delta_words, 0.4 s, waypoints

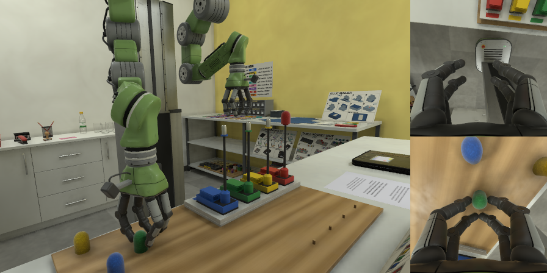R -127 272 447, 0 100 0, -89 0 45, 26, tips 18 -19 147, 18 23 147, -18 7 147, -18 -8 147. L 125 64 931, 0 100 0, -72 0 -70, 49, tips 18 33 147, 18 -32 147, -18 -32 147, -18 32 147. Base. Camera 1057, -1 17 99, 100 3 0

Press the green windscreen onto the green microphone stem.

R up 9 close 18t500503499i500497499m500496499r500504499 L right 0 open 1t500500501i500500500m500500500r500500500 B500500500
